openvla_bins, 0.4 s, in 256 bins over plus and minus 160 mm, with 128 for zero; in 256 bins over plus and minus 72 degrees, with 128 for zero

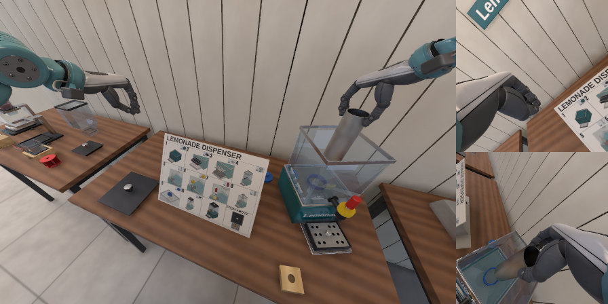R 341 -97 408, 0 77 64, -30 -61 73, 49, tips 15 15 124, 22 78 125, 4 79 125. L -282 -126 456, 11 54 84, -35 81 -47, 0, tips 13 -42 122, 21 -50 125, 4 -50 125. Base. Head 6 40. Camera 603, 0 -76 -65

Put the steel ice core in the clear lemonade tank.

128 172 166 128 128 128 91 128 128 128 128 128 128 128 128 128 128 128 128 128 128 128 1 128 128 128 128 128 128 128 128 128 128 128 128 128 128
